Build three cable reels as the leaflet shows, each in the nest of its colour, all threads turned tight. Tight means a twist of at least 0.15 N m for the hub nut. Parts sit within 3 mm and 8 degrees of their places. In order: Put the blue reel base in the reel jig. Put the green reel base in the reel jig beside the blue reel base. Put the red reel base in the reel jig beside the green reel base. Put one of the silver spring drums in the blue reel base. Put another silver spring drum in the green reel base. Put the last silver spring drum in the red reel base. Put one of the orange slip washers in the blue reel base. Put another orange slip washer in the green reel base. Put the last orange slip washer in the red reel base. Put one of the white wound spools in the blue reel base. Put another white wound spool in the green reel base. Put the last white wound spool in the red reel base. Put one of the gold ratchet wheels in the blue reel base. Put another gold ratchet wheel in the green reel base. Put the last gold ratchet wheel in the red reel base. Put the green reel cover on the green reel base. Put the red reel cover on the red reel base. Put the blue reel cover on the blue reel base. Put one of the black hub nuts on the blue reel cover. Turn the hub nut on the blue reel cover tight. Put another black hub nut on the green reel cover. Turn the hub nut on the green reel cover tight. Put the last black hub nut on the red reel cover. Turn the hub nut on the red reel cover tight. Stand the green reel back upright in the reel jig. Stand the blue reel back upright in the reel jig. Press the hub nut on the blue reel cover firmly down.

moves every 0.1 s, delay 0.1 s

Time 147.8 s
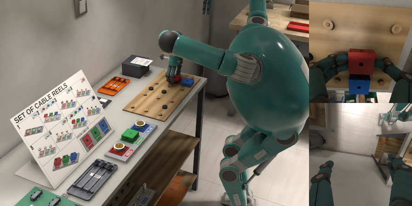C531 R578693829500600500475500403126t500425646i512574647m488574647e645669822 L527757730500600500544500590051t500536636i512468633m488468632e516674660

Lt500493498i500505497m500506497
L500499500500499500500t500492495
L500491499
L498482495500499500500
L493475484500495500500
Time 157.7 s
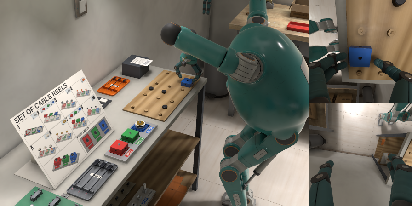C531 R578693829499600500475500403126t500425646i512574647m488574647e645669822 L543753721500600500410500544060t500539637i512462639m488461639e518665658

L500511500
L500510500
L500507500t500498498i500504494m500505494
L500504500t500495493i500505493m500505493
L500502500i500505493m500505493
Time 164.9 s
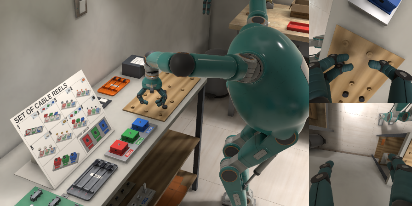C531 R578693829500600500475500403126t500425646i512574647m488574647e645669822 L500751663500600501400500499033t500524630i512472632m488477631e523666599

L518500550500482500500t500499500
L518501550500483499500e486495545
L518501549501483499500e490494546
L516503545500484500500e492498544
L515507540500486500500e494502541
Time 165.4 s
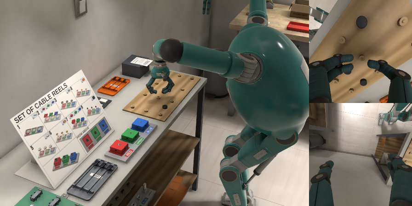C531 R578693829500600500475500403126t500425646i512574647m488574647e645669822 L509752689500600500406500467029t500523630i512478631m488477631e516664624

L510509528501490500500
L505511515501495500500
L502507506500498500500
hold
hold
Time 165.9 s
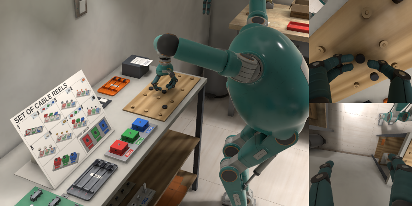C531 R578693829500600500475500403126t500425646i512574647m488574647e645669822 L513756700500600500411500455028t500523630i512478631m488477631e514666633

hold
L500505499
L500510500
L500511500
L499509500t500497500i500505500m500505500
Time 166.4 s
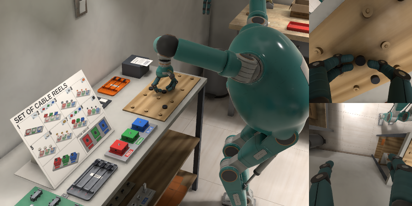C531 R578693829500600500475500403126t500425646i512574647m488574647e645669822 L513759700500600500410500455028t500523630i512478631m488477631e514668634

L500506500t500490500
Li500505500m500506500
L500501500t500497500i500505500m500506500
Lt500503499i500501499m500501499
Lt500502498i500502498m500502498
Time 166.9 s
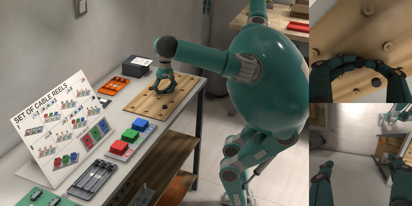C531 R578693829499600500475500403126t500425646i512574647m488574647e645669822 L513760700500600500410500456019t500518630i512483631m488482631e514668634

Lt500498497i500502498m500503498
Lt500496498m500504499
Lt500496498m500503499
L500498500t500496499i500503500m500504499
L499490499
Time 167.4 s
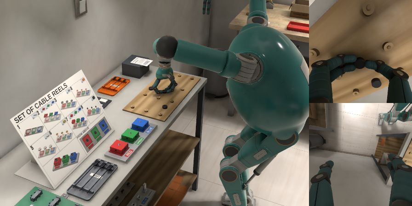C531 R578693829500600500475500403126t500425646i512574647m488574647e645669822 L513760700500600500410500455017t500517628i512484630m488482630e514668634

L498481495501498500500i500503499
L494474483501494500500t500496499i500503499m500505499
L489473469500490500500
L485481458499486500500
L482491451499483500500e512493455
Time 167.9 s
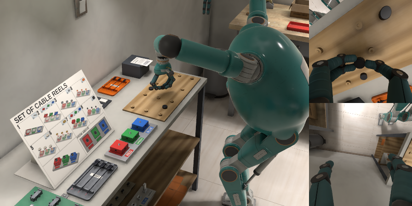C531 R578693829499600500475500403126t500425646i512574647m488574647e645669822 L509749688500600500418500443016t500517629i512484630m488483631e517662619

L481497449500482500500e514496455
L481499448500483500500
L481500448500483500500
L481501448499482500500
L481500448499482500500
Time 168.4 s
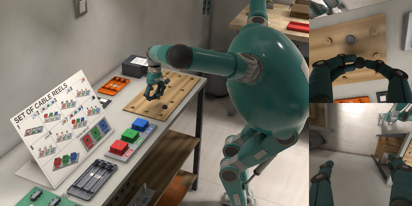C531 R578693829499600500475500403126t500425646i512574647m488574647e645669822 L498748657500600500444500417016t500517629i512484630m488483631e526663596

L481500449500483500500
L481500449500483500500e520505471
L481500449499483500500e519504475
L482500452499483500500e517505479
L484502456500485500500e515505483
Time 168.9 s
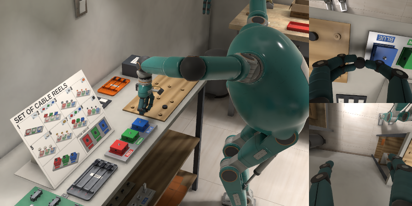C531 R578693829500600500475500403126t500425646i512574647m488574647e645669822 L488749630500600500472500404016t500517629i512485630m488483631e536667580

L488504467500489500500
L493504479500490500500
L496503490499477500500
L499501497499461500500
L500500501500454500500
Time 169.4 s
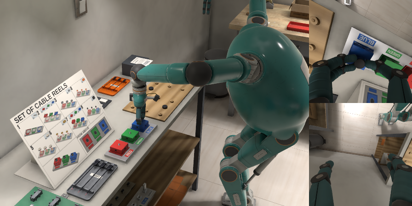C531 R578693829500600500475500403126t500425646i512574647m488574647e645669822 L485750622500600500519500402016t500517629i512485630m488483631e539668577

L500500501500456501500
L500500501500472501500m500505497
L500499501500490500500
hold
L500500500500500500500
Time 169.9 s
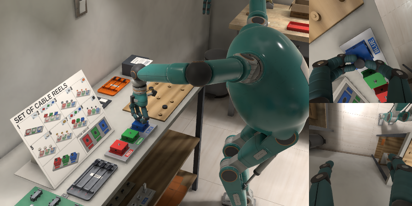C531 R578693829500600500475500403126t500425646i512574647m488574647e645669822 L485750622500600500550500413016t500517629i512485630m488483631e539668577

hold
hold
L501502501
L503504501
L502505501e499497502
L501504500
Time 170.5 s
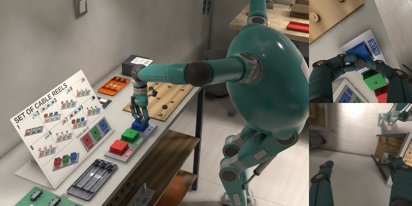C531 R578693829499600500475500403126t500425646i512574647m488574647e645669822 L486751623500600500550500413016t500517629i512485630m488483631e539668577

L500503500
L500503500
L500502500
L500501500
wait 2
L500501500500521500500
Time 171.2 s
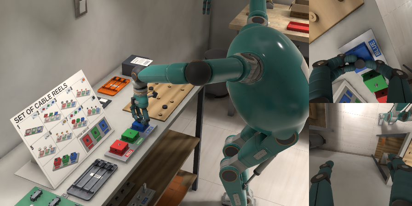C531 R578693829500600500475500403126t500425646i512574647m488574647e645669822 L486752623500600500550500413016t500518630i512485630m488483630e539668577

L500501500500543500500
L499502500500552500500
L499502500499553500500
L499502501499552500500e498499502
L499502501499552500500
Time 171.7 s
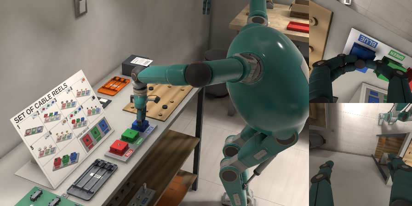C531 R578693829499600500475500403126t500425646i512574647m488574647e645669822 L486752622500600500473500404016t500518629i512485630m488483630e539669577

L499501501500553500500
L500501502500553500500
L500501502500553500500
L500502502499553500500e498500502
L501502502499552500500
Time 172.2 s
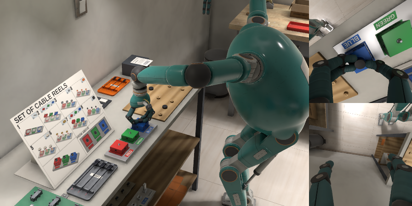C531 R578693829500600500475500403126t500425646i512574647m488574647e645669822 L485753622500600500403500477016t500518629i512485630m488484630e539670576

L501501503500552500500
L501501502500553500500
L501501502500553500500e499500501
L502501502499553500500
L502501502499552500500
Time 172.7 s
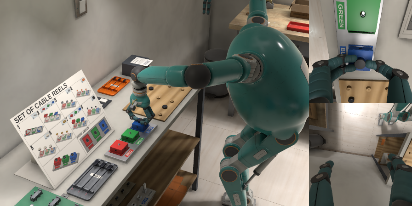C531 R578693829500600500475500403126t500425646i512574647m488574647e645669822 L485752623500600500420499560016t500518629i512485630m488484630e539670576

L502502501500552500500
L502502500500553499500e500500500
L502502501499553500500
L502501501499552500500
L503501500500552500500
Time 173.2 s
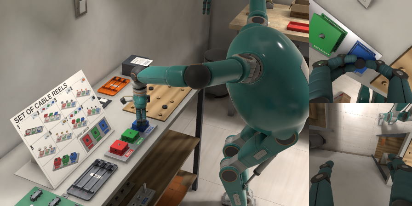C531 R578693829500600500475500403126t500425646i512574647m488574647e645669822 L486753623499600500505500600016t500517629i512485630m488484630e539671576

L502501500500553500500e501500499
L502501500500553500500
L502501500500552500500
L502501500499552500500
L501502499499553500500e500501500
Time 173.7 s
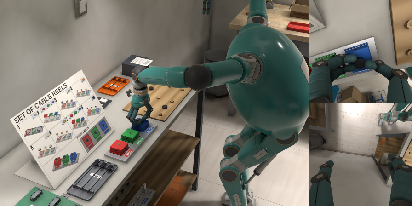C531 R578693829500600500475500403126t500425646i512574647m488574647e645669822 L486753623500600501585500552016t500517629i512484630m488483630e539672575

L501501499500553499500
L501501499500552499500t500497499m500503499
L500501499500552500500t500499500i500501500m500501500e500500500
L500501499500549500500t500501500i500499500m500499500
L500501500500531500500t500502500i500498500m500498500
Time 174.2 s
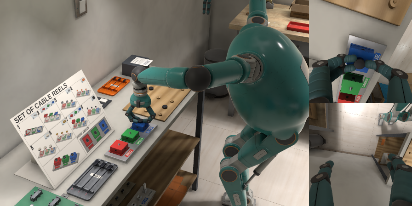C531 R578693829499600500475500403126t500425646i512574647m488574647e645669822 L486753623500600500588500452017t500518629i512484630m488483630e539672575

Lt500504500i500496500m500497500
Lt500503500i500497500
Lm500498500
L500500500500497500500t500502500
L500500500500479500500i500499500
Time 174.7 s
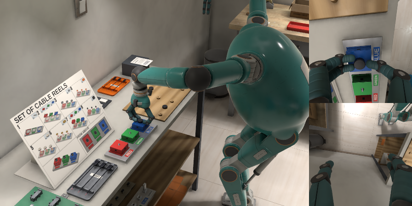C531 R578693829499600500475500403126t500425646i512574647m488574647e645669822 L486753623500600501583500444023t500521629i512481630m488480630e539672575

L500500500500459500500i500499500
L500500500500449500500i500499500m500501500e500497501
L500500501500448500500t500499500
L500500501500448500500
L500500501500448500500
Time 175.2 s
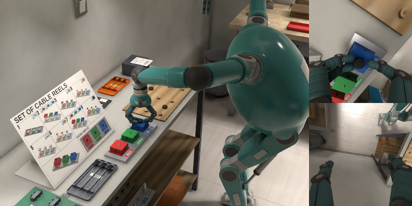C531 R578693829499600500475500403126t500425646i512574647m488574647e645669822 L486753623500600500596500529024t500521629i512480630m488480630e539672575

L500499501500447500500t500500501m500499500e500497501
L499500501500447500500
L499500501500448500500
L499500500500448500500
L499500500500448500500t500501500e500497501
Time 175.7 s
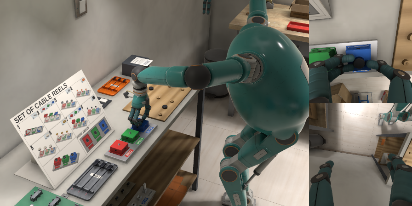C531 R578693829500600500475500403126t500425646i512574647m488574647e645669822 L486753623500600500530500595025t500521630i512480630m488479630e539672576

L500500500500448500500
L500499500500448501500
L500500499500447500500
L499500499500447500500e500497501
L499500500500448500500
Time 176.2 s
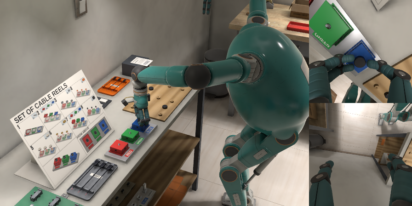C531 R578693829499600500475500403126t500425646i512574647m488574647e645669822 L486753623500600500438500578025t500522630i512480630m488479630e539671576

L500499500500448500500
L501500499500448500500
L500500499501448500500e501496501
L500500500501448500500
L500499500500447500500
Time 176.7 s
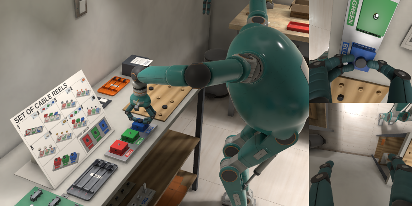C531 R578693829500600500475500403126t500425646i512574647m488574647e645669822 L486752623500600501400500503025t500522630i512480630m488479630e539669577

L500500500500447500500
L500500499500448500500
L501500499500448500500
L501500500500448500500e500498501
L500500501500448500500
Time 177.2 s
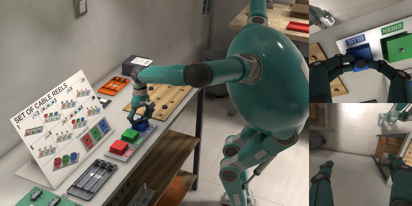C531 R578693829500600500475500403126t500425646i512574647m488574647e645669822 L486752623500600500442500419025t500522630i512480630m488479630e539669576

L500499501500447500500
L500499500500447500500t500495500i500504501m500504501e500497501
L501500500501448500500
L500500500501452500500t500495500i500505500m500505500
L500500500500469500500t500502500i500505500m500505500
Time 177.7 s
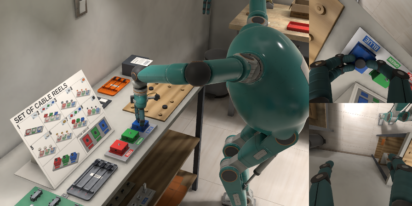C531 R578693829499600500475500403126t500425646i512574647m488574647e645669822 L486752623500600501542500409019t500518630i512483631m488482631e539669577

Lt500500499i500501499m500502499
Lt500498498i500501499m500502498
L500500500500500500500t500494497i500501499m500503498
Li500502499
L500500500t500495498i500504499m500504499
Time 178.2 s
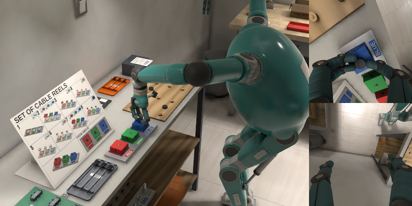C531 R578693829500600500475500403126t500425646i512574647m488574647e645669822 L486752623500600500551500414017t500518629i512485630m488483630e539669577

L500500500500514500500m500505498
L500500500500535500500e500498501
L500501499500548500500t500497499i500502499m500504499
L500501500500551500500m500503499
L501501499500552500500
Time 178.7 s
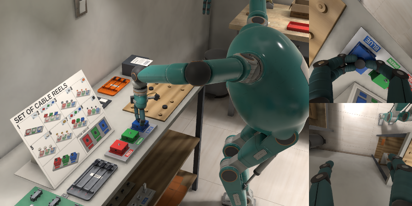C531 R578693829500600500475500403126t500425646i512574647m488574647e645669822 L486752623500600500501500400016t500518629i512485631m488484631e539669577

L501501500499553500500
L500501500499553500500t500496498i500502499m500504498e499499501
L500501500500552500500
L500501500500552500500t500495498i500503499
L500501500500553500500t500496498i500502499
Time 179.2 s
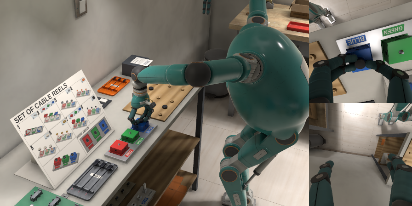C531 R578693829499600500475500403126t500425646i512574647m488574647e645669822 L486752623500600500418500443016t500518629i512486630m488484630e539670576

L501501500500553500500t500495498
L501501500499552500500i500503499m500504498e500498501
L501501500499552500500
L501500501500553500500
L501501500500553500500
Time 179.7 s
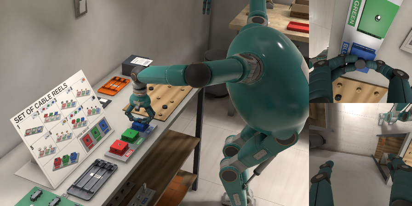C531 R578693829500600500475500403126t500425646i512574647m488574647e645669822 L486753623500600500407500536016t500518629i512486630m488484630e539670576

L501501500499552500500
L501501501499552500500e499500501
L501501501500552500500
L501500500500553500500
L501501500500553500500
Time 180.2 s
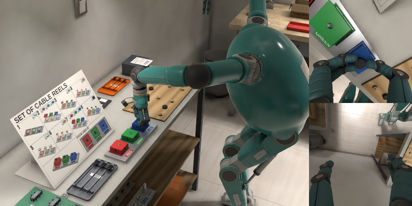C531 R578693829500600500475500403126t500425646i512574647m488574647e645669822 L486753623500600500487500599016t500518629i512486630m488484630e539671576

L501501500499552500500e499499501
L501501500499552500500
L501501500500553500500
L501501500500553500500t500496498i500502499m500503499
L501500500500552500500i500503499m500504499
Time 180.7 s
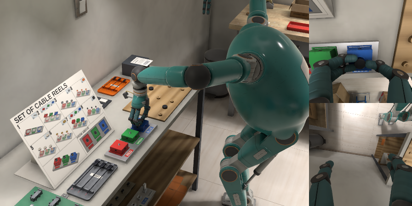C531 R578693829499600500475500403126t500425646i512574647m488574647e645669822 L486753623500600500568500573016t500518629i512486630m488484630e539672576

L501500500500552500500t500495498e500498501
L501500500500552500500
L501500500499553500500t500496498
L500501500499553500500t500498499i500502499m500502499
L500501500500552500500t500501500i500500499m500501500
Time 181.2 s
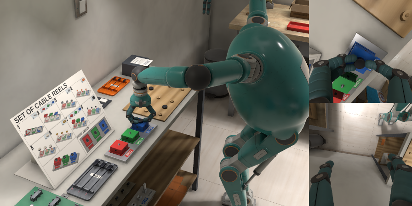C531 R578693829500600500475500403126t500425646i512574647m488574647e645669822 L486753623500600500597500475016t500518629i512485630m488483631e539672575

L500500500500539500500t500502500i500498500m500499500
L500500500500518500500t500503500i500497500m500497500
Lt500503500i500496500m500496500
Li500497500
hold
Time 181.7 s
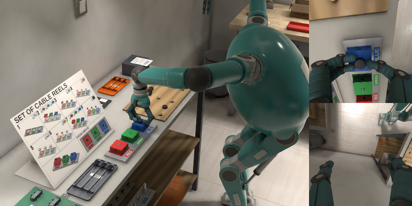C531 R578693829499600500475500403126t500425646i512574647m488574647e645669822 L486753623500600500582500443023t500521629i512482630m488481630e539673575

L500500500500487500500
L500500500500466500500m500499500e500497501
L500500500500452500500i500499500
L499500500500448500500
L499500500500448500500i500499500
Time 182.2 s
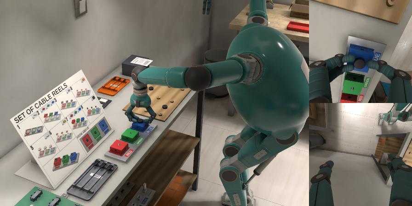C531 R578693829499600500475500403126t500425646i512574647m488574647e645669822 L486753623500600500600500502025t500522629i512480630m488479630e539672575

L500500500501448500500i500499500e500497501
L500500500501447500500
L500500500500447500500
L500500500500448500500
L499500500500448500500e500498501
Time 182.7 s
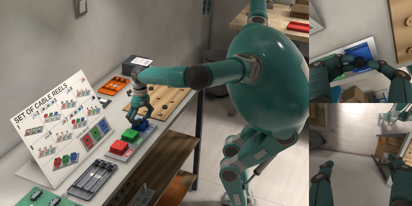C531 R578693829500600500475500403126t500425646i512574647m488574647e645669822 L486753623500600500555500584026t500522629i512479630m488479630e539672576

L499500500500448500500
L500499500500448500500
L500500500500448500500
L500500500500448500500e500497501
L500500500500447500500
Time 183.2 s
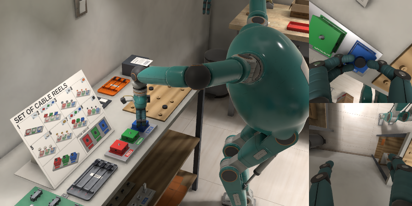C531 R578693829499600500475500403126t500425646i512574647m488574647e645669822 L486753623500600500462500593026t500522629i512480630m488479630e539671576

L500500500500447500500
L500500499500448500500
L500500499500448500500e501495501
L500500500500448500500
L500499500500448500500
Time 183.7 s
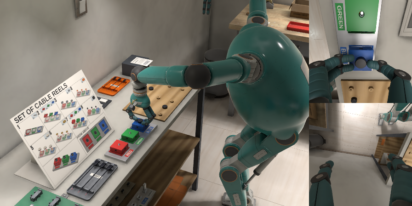C531 R578693829500600500475500403126t500425646i512574647m488574647e645669822 L486753623500600500405500530026t500522629i512480630m488479630e539670577

L500500499500448500500
L500500499500448501500
L501500500500447500500
L501500500501447500500e501495501
L500500500501448500500
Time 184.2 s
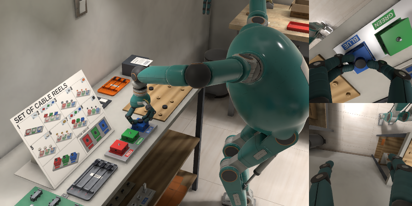C531 R578693829500600500475500403126t500425646i512574647m488574647e645669822 L486753622500600500422500437026t500522629i512480630m488479630e539669576

L500499501500448500500
L500500500500448500500
L500500500500448500500t500499500i500501500
L501500500500448500500t500495500i500505500m500505500
L501500500500448500500e500498501
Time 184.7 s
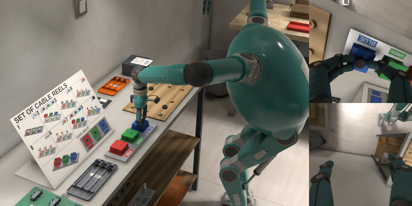C531 R578693829500600500475500403126t500425646i512574647m488574647e645669822 L486752623500600500507500400025t500522629i512480630m488479630e539669577

L500500500500461500500t500496500i500505500
L499499500500482500500t500502500i500505500m500499500
L500500500t500500499i500500499m500501499
Lt500498498i500501499m500503499
Li500499499m500503499
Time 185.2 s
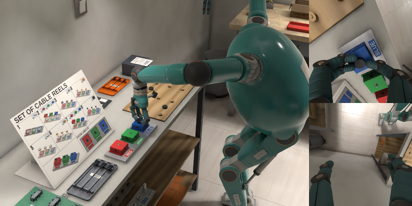C531 R578693829500600500475500403126t500425646i512574647m488574647e645669822 L486752623500600500550500413019t500519629i512485630m488482630e539668577

L500500500500513500500i500500499
L500500500500534500500
L500501499500548500500t500497499i500503499m500503499e501500499
L500501499500552500500t500498500i500502500
L500501500500552500500
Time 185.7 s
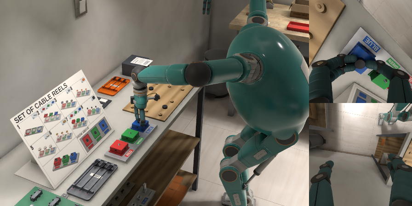C531 R578693829499600500475500403126t500425646i512574647m488574647e645669822 L486752622500600500490500400017t500518628i512485629m488483630e539669577

L500501500500552500500t500497499
L500501500500553500500e499500501
L500501500500553500500t500496499i500502500m500503499
L499501501499552500500i500502499
L500501500499552500500
